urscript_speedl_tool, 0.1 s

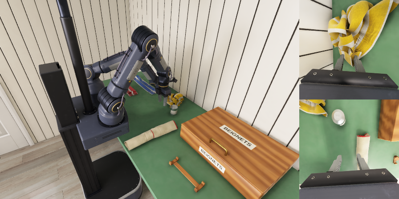R 83 613 908, 0 100 0, 53 0 -85, 47. L 153 751 1243, 54 77 34, -65 64 -40, 31. Base. Camera 794, 0 55 84, 100 1 0

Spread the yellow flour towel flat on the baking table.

speedl(in_tool([0.000, 0.000, 0.000, 0.00, 0.00, 0.00]), a=5) # right
rq_move(145) # right
speedl(in_tool([0.000, 0.000, 0.000, 0.00, 0.00, 0.00]), a=5) # left
rq_move(196) # left
set_base([0.000, 0.000, 0.00])
